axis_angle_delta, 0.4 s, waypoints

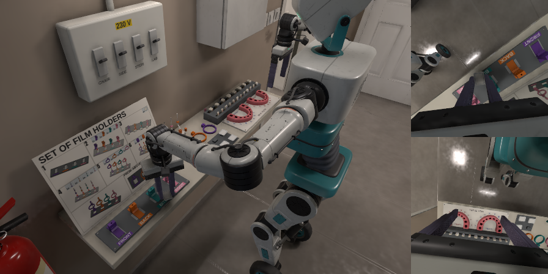R 290 -200 222, 0 0 -100, 0 100 0, 128. L 350 518 47, 0 -1 -100, 49 87 -1, 30. Base. Camera -111 930 795, 45 -63 -63, -81 -59 2

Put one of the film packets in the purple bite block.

right position: 0.0 0.0 0.0
left position: 2.0 14.7 -0.6; rotation: 0.02 0.00 1.00 22.4; gripper: 2.8
base: 0.0 0.0 0.0
